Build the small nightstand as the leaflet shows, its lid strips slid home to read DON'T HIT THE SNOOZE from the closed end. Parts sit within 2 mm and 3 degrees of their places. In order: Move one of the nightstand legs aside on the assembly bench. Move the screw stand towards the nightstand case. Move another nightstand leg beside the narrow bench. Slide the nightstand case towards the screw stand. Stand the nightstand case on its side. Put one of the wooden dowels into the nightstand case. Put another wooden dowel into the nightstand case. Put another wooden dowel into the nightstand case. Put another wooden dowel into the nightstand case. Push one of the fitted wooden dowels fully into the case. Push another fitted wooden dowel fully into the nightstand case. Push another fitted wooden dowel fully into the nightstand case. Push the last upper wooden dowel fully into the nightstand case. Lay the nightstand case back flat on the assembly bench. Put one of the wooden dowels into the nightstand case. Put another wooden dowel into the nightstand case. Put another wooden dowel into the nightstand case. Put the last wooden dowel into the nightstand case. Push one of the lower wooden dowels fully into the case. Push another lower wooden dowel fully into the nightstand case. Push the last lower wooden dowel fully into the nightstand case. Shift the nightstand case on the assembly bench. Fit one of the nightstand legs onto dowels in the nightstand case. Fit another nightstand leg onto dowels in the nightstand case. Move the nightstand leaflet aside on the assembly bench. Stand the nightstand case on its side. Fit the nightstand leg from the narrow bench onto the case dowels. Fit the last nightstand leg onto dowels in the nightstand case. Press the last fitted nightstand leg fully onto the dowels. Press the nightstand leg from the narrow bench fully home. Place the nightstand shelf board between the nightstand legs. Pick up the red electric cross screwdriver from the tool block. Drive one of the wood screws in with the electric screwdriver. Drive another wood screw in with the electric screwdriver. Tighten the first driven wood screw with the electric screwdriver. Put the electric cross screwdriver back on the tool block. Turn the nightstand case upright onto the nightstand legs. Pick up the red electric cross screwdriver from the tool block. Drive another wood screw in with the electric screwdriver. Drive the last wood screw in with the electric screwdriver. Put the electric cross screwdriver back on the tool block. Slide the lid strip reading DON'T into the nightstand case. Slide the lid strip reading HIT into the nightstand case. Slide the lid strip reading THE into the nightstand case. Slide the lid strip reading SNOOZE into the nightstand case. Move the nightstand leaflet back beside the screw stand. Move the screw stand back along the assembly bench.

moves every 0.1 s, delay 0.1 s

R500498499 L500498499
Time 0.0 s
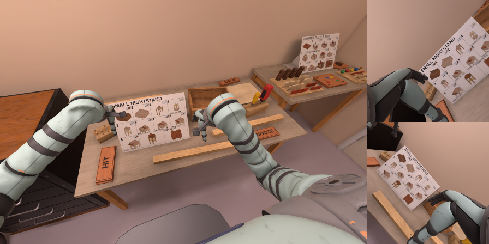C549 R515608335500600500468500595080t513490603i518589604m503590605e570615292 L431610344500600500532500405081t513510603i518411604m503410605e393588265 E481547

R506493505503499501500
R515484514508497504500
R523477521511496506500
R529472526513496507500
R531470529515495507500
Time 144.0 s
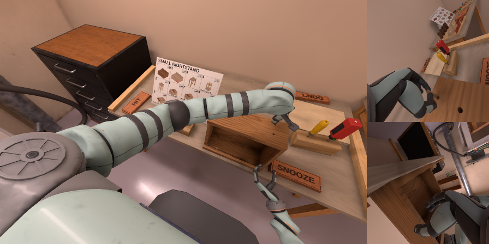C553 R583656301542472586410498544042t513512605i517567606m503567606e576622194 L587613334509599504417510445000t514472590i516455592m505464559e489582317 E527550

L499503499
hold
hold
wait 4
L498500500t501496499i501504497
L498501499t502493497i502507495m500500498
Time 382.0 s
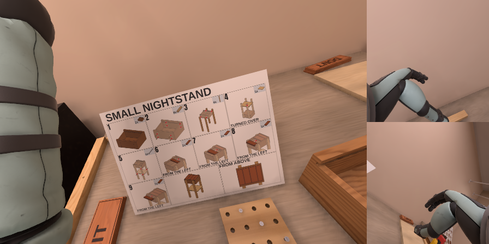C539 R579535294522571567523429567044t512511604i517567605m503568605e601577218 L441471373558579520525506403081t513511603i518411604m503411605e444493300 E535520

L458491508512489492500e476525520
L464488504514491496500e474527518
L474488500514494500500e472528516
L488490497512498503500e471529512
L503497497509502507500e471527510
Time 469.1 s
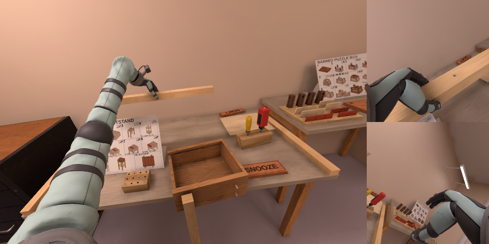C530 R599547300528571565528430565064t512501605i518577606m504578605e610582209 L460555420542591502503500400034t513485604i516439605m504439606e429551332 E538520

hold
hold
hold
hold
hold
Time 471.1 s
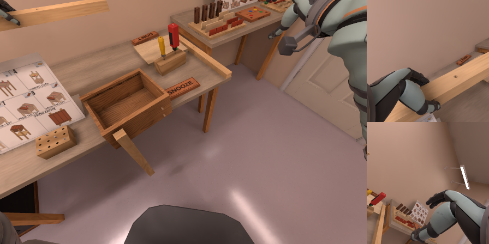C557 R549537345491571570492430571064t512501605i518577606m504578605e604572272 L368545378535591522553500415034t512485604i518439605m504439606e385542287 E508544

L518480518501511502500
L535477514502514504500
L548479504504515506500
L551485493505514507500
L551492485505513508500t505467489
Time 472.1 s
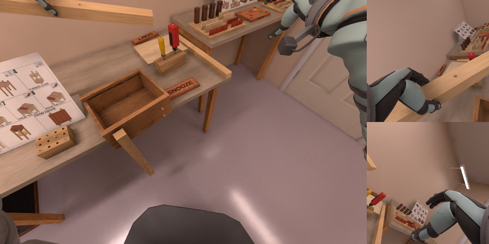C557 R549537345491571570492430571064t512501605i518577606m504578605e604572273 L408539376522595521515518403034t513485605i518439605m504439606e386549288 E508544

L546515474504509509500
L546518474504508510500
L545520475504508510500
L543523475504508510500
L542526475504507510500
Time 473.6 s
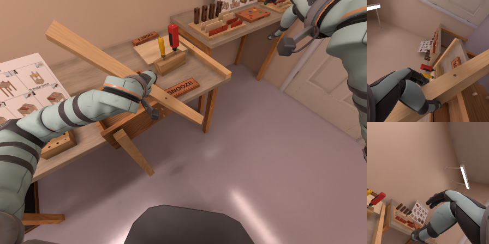C557 R549537345491571570492430571064t512501605i518577606m504578605e604572273 L468590341475586544459532414034t514486605i518439605m504439606e398578291 E508544

L520546485503506512500t501466488m499513495
L519547486503505512500e516519499
L517547488503505511500e516515500
L515547490503505511500e516515498
L513549490502505512500e516514497
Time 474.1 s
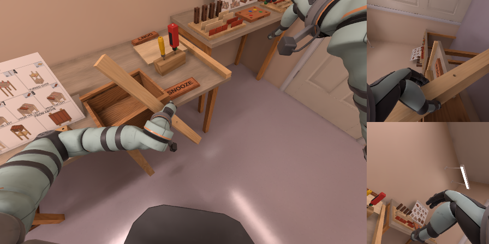C557 R548537345491571570492430571064t512501605i518577606m504578605e603572273 L478616334462576553444526421034t514486605i518439605m503439606e407590289 E508544

L511550490502505512500e517513498
L510550492502505511500e518512498
L509550493502505510500e520512498
L507550494501505510500e521512497
L505550495501505511500e523513496
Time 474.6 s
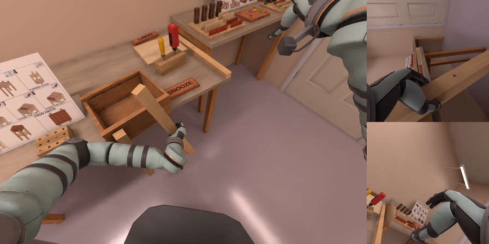C557 R548537345491571570492430571064t512501605i518577606m504578605e603572273 L484644331451563560432517428034t514486605i518439605m503439606e418599287 E508544

L504550496502504511500e526513495
L503551496502504510500e530513493
L502552497501504510500e532513490
L500549499500504509500e533513488
L492533508500503507500e521506495
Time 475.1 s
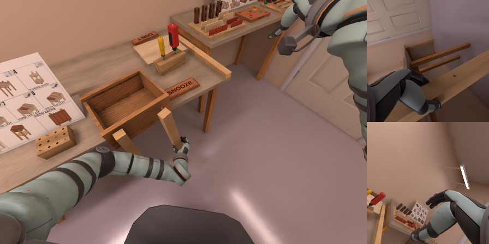C557 R548537345491571570492430571064t512501605i518577606m504578605e603572273 L486673329445550567425504435034t514486605i518439605m503439606e433607282 E508544

L484516517t500466489m501513495
L484505518499500501500
L489499513
L494497506
hold
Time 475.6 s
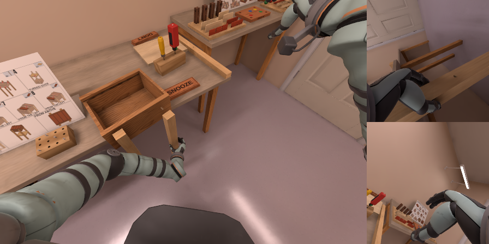C557 R548537345491571570492430571064t512501605i518577606m504578605e603572273 L480684336443546568423499437034t512486605i518439605m504439606e438607282 E508544

hold
hold
hold
hold
L499498500
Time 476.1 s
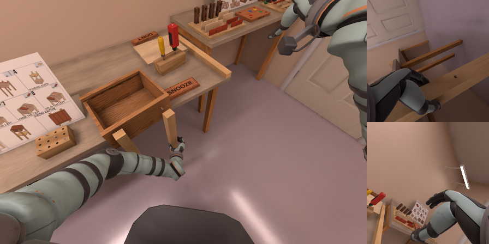C557 R548537345491571570492430571064t512501605i518577606m504578605e603572273 L480683337443546568423499437034t512486605i518440605m504439606e437607283 E508544

L498498500
hold
hold
L501497501
L503496502
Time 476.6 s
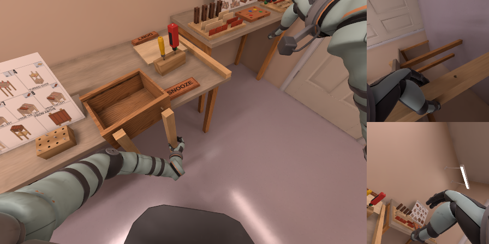C557 R548537345491571570492430571064t512501605i518577606m504578605e603572273 L479683337443546568423499437034t512486605i518440605m504439606e437607283 E508544

L504495502
L503496502
hold
hold
hold
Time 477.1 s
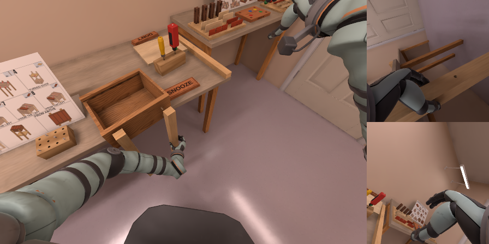C557 R548537345491571570492430571064t512501605i518577606m504578605e603572273 L481683338443546568423499437034t512486605i518440605m504439606e438606283 E508544

hold
Lt503466488
hold
hold
R511488500499495500500
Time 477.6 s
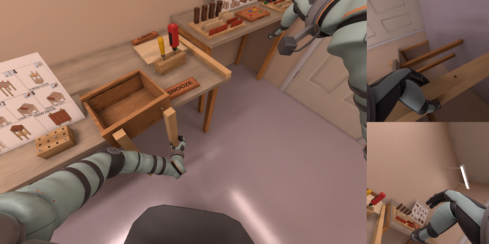C557 R548537345491571570492430571064t512501605i518577606m504578605e603572273 L481683338443546568423499437034t512486605i518440605m504439606e438606283 E508544

R521479501499489499500
R519483498500485497500 L500497499
R512494496501483496500
R503504494503483495500
R494513493504484494500
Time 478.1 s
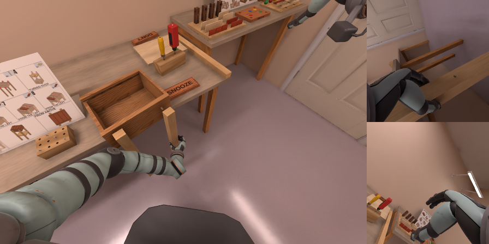C557 R556532345479572566472431566064t512501605i518577606m504578605e611567267 L481683338443546568423499437034t512486605i518439605m504439606e438606283 E508544

R487521492506484492500
R483526490507484492500e496525491
R480530489507485492500
R478532490508486492500
R476534490509486492500
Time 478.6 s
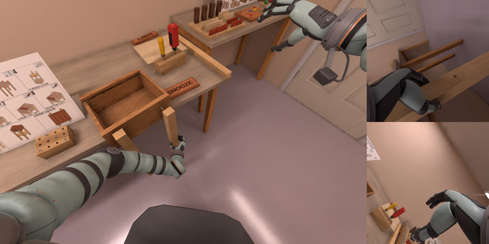C557 R546548340469567567443430543064t512501605i518577606m504578605e611581259 L481683338443546568423499437034t512486605i518439605m504439606e438606283 E508544

R474536489509486491500
R473537489510487491500e488526491
R472538489511487492500e486527491
R471539489511487492500e486524491
R471539489511488491500e486521491
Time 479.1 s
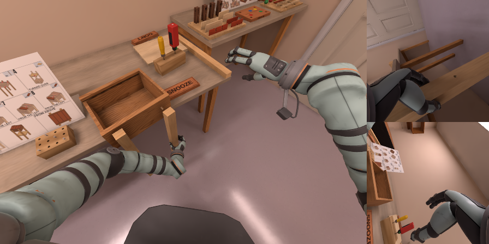C557 R533567335462560570426434516064t512501605i518577606m504578605e607592254 L481682338443546568423499437034t512486605i518439605m504439606e438606283 E508544

R471539489512488491500e485520492
R470539490512488492500e483519493
R470539491512488492500e482518495
R470539491513488492500
R471538492513489492500
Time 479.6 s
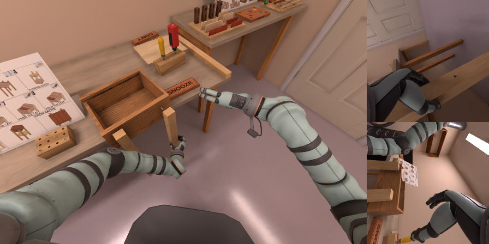C557 R515592330453549574417448481064t512501605i518577606m504578605e596605249 L481683338443546568423499437034t513486605i518439605m504439606e438606283 E508544

R471538492513490492500
R471537493514490492500
R472535494514489492500
R473533495514490492500
R475531496514491492500
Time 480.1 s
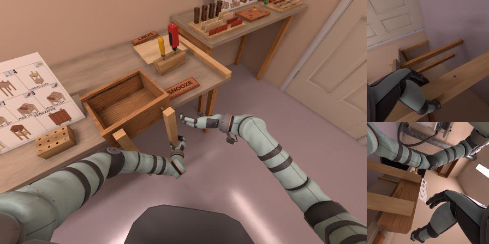C557 R501610328445538575417466456064t512501605i518577606m504578605e586612248 L481683338443546568423499437034t513486605i518439605m504439606e438606283 E508544

R477527498514491492500
R480523500514491491500
R484518501513493491500
R488512502511495492500
R493506502507496494500
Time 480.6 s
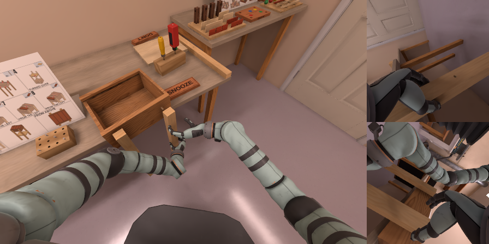C557 R489624328439527574422494438064t512501605i518577606m504578605e574615250 L481683338443546568423499437034t513486605i518439605m504439606e438606283 E508544

R496501501504497496500
R498499500502499498500
R500499499501500500500
hold
R500498499
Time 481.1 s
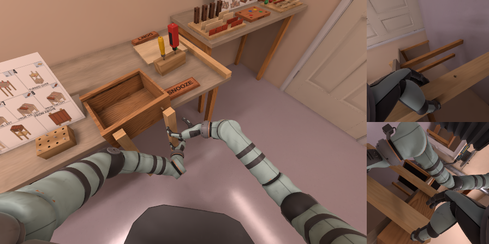C557 R488625329438526574424499435064t512501605i518577606m504578605e573614252 L481683338443546568423499437034t513486605i518439605m504439606e438606283 E508544

hold
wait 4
R494503508501500500500
R487507516501499501500
R486506516
R489504512
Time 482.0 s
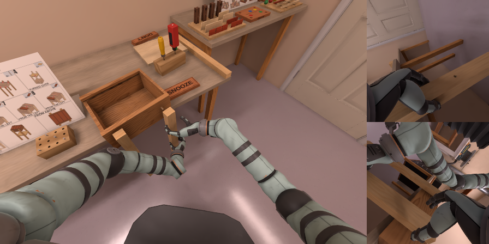C557 R485627332437525573424499435064t512501605i518577606m504578605e568614255 L481683339443546568423499437034t513486605i518439605m504439606e438606283 E508544

R492502509
R494500506
R497499502
hold
hold
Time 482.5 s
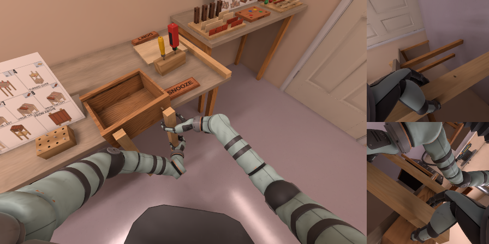C557 R481629337437525573424499435064t512501605i518577606m504578605e563612259 L481683338443546568423499437034t513486605i518439605m504439606e438606283 E508544

Rt500501500i500499500m500497500
Rt500504500i500496500m500495500
Rm500495500
Rt500503500i500496500m500495500
Rt500503500i500496500m500495500
Rt500503500i500496500m500495500
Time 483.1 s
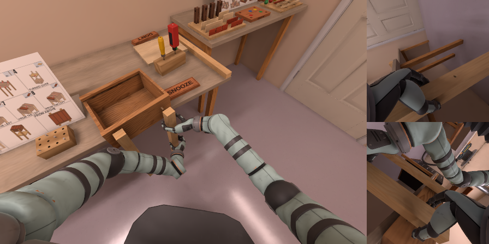C557 R481629337437525573424499435056t513504605i518573606m504572605e563612259 L481683338443546568423499437034t513486605i518439605m504439606e438606283 E508544

Rt500503500i500496500m500495500
Rt500503500i500496500m500495500
Rt500504500i500496500m500495500
Rt500504500i500495500m500495500
Rt500504500i500495500m500495500
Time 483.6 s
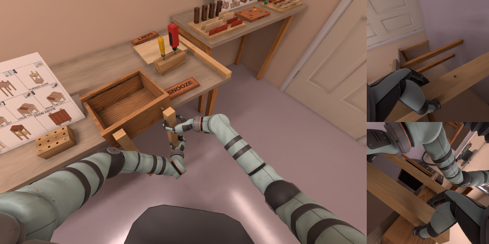C557 R481629337437525573424499435044t513508605i518567606m504564605e563612259 L481683338443546568423499437034t512486605i518440605m504439606e438606283 E508544

Rt500504500i500494500m500495500
Rt500500499i500494500m500499500
Rt500499500i500494500
Rt501508499i500495499m500496499
Rt502527494i499486495m500491497
